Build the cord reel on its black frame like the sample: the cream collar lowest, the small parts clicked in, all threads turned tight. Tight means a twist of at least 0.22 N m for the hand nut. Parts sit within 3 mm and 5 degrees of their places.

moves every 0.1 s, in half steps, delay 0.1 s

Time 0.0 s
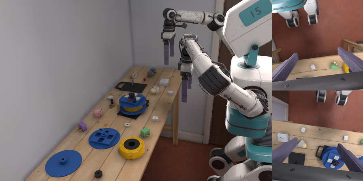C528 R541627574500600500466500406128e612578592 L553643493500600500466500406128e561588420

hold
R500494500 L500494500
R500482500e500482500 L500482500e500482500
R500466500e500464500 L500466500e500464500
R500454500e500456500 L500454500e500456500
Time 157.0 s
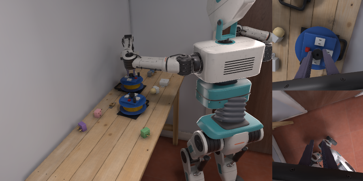C528 R657665625500600500571500430025e726621611 L478673630500600500400500504032e484618556

L502500502500608500500e500494502
L502500502500608498500
L502500502500606498500
L502498502500606498500
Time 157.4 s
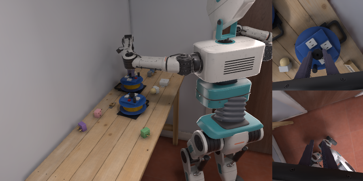C528 R657665625500600500571500429025e727620611 L478673630499600500443500582032e484618556

L502498500500608498500e498494498
L502498500500608500500
L502498500500606500500
L502498500500606498500
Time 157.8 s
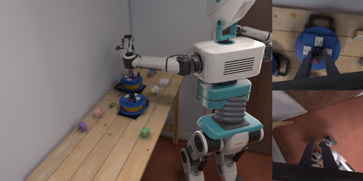C528 R657665625500600500571499430025e726621611 L478673630499600500511500599032e483617556

L502498500500606498500
L502498500500606500500e498492500
L502498500500600500500
L502498500500562498500
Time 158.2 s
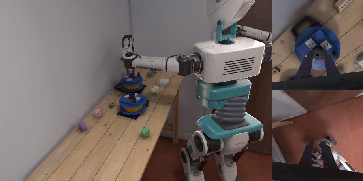C528 R657665625500600500571500430025e726621611 L478673630499600500585500552032e483617555

hold
hold
L502498500500500500500
hold
hold
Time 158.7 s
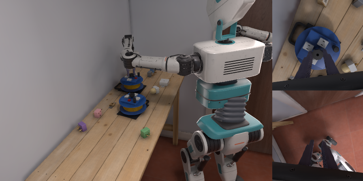C528 R657665625500600500571499430025e726621611 L478673630499600500596500527032e483617555

L502498500500500500513
hold
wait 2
L498500498498492500500
L498500498500456500500
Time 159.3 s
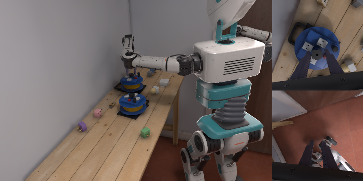C528 R657665625500600500571500429025e726621611 L478673630500600501596500527045e483617555

L500500500500418500500
L500502500500402500500
L500500500500398500500
L500500500500398500500e500498502
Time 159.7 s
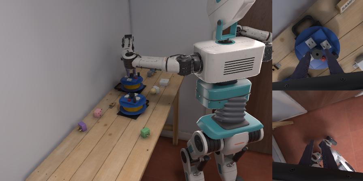C528 R657665625500600500571500430025e726621611 L478673630500600500577500564045e484618556

L500500500500398500500
L500500500500398500500
L500502500500398500500
L500500500500398500500e498496498
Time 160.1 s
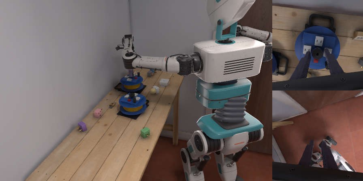C528 R657665625500600500571500430025e727621611 L478673630500600500509500600045e484618556

L500500500500398500500
L500498500500398500500
L500500500500398500500
L500502500500398500500
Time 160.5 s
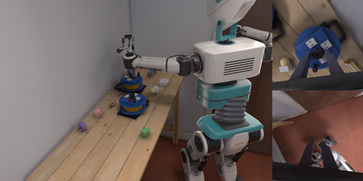C528 R657665625500600500571499430025e726621611 L478673630500600500436500577045e484618556

L500500500500398500500e500498500
L500500500500398500500
L500500500500398500500
L500502500500398500500
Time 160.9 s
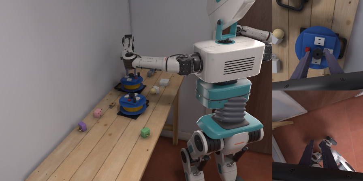C528 R657665625500600500571500430025e726621611 L478673630499600500400499509045e484618556

L500500500500398498500
L500500500500398498500e500498502
L500500500500398500500
L500500500500398500500
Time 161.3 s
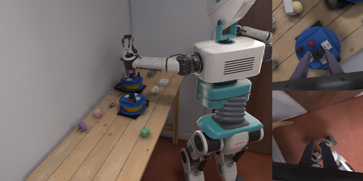C528 R657665625500600500571500430025e726621611 L478673630500600500423500436045e484619556

L500500500500398500500
L500500500500398500500e500498502
L500500500500398500500
L500500500500398500500
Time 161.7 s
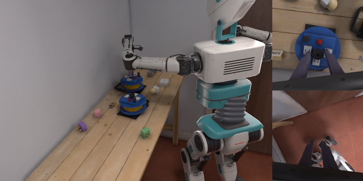C528 R657665625500600500571500430025e726621611 L478673630500600500501500400045e484619556

L500502500500398500500
L500500500500398500500e500500500
L500500500500406500500
L500500500500442500500
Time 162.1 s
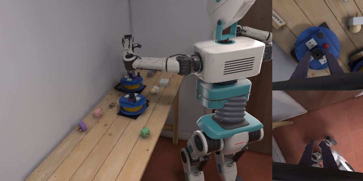C528 R657665625500600500571500430025e727621611 L478673630500600500572500430045e484620556

L500500500500480500500
L500500500
L500500500500500500460
L500500500500500500460
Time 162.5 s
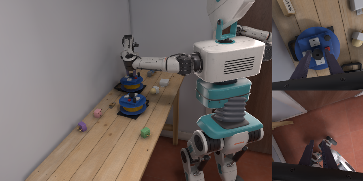C528 R657665625500600500571500430025e727620611 L478673630500600500587500451045e484620556

L500500500500502500460
hold
L500500500500500500460
L500500500500500500490
L500500500500506500490
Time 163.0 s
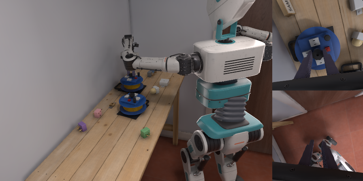C528 R657665625500600500571500430025e727620611 L478673630500600500587500451032e484620556

L500500500500542500490
L500500500500582500500
L500500500500600500500e498494494
L500500500500602500500
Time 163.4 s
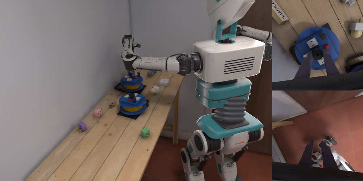C528 R657665625500600500571500430025e727620611 L478673630500600500567500426032e484620556

L500500500500602500500
L500500500500602500500
L500500500500602500500
L500500500500604500500e498492496
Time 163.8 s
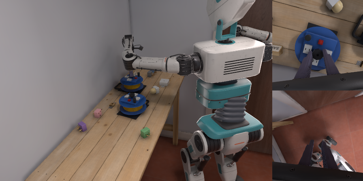C528 R657665625500600500571500430025e726621611 L478673630500600500495500400032e484619556

L500500500500604500500
L500500502500602500500
L500500502500602500500
L500500502500602500500
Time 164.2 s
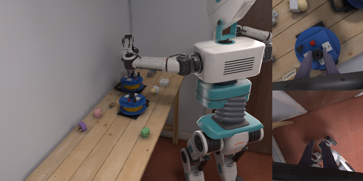C528 R657665625500600500571500430025e726621611 L478673630499600500425500433032e484619556

L500500502500602500500
L500500502500602498500e500494502
L500500502500602500500
L502500502500604500500
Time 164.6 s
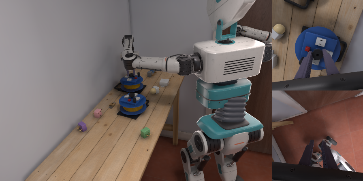C528 R657665625500600500571500430025e726621611 L478673630499600500400499496032e484618556

L502500502500604498500
L502498502500602500500
L502498502500602500500e500494502
L502498502500602500500
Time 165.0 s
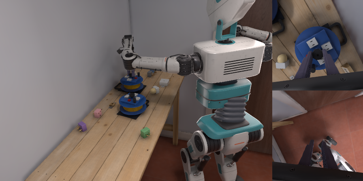C528 R657665625500600500571500430025e726621611 L478674630500600500426499568032e483618555

L502498502500602500500
L502498500500604500500
L502498500500604500500e500496504
L502498500498602500500
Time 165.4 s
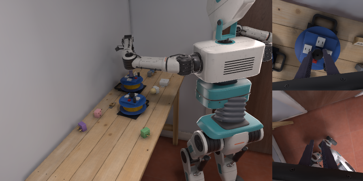C528 R657665625500600500571500430025e726621611 L477674630500600501506499600032e483618555

L502498500500602500500
L502498500500602500500
L502498500500602500500e500494502
L502498500500596500500
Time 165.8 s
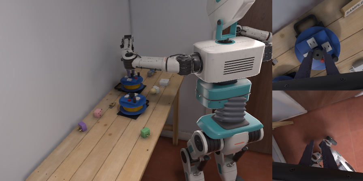C528 R657665625500600500571500430025e727621611 L478674630500600501568500573032e483618555

L502498500500560500500
hold
hold
hold
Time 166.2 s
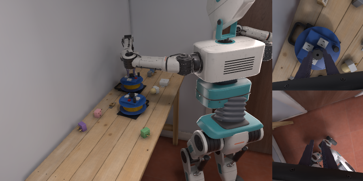C528 R657665625500600500571499430025e727620611 L478674630500600500596500526032e483617556

L502498498500500500513
hold
hold
L500498500
L498500500500476502500
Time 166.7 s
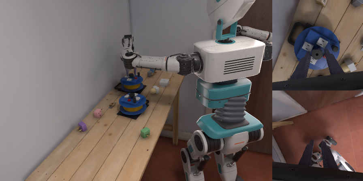C528 R657665625500600500571500429025e727620611 L478673630500600500597500526045e483617555

L498502500500436500500
Re500498500 L500502500500408500500e500498500
L500500500500398500500
L500498500500398500500
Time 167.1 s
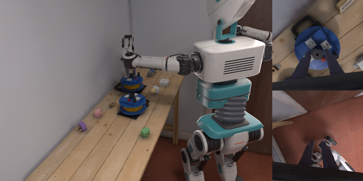C528 R657665625500600500571500430025e727620611 L478674630500600500577500563045e483617555

L500500498498398500500
L500502500500398500500
L500500502500398500500e500498500
L498500500500398500500
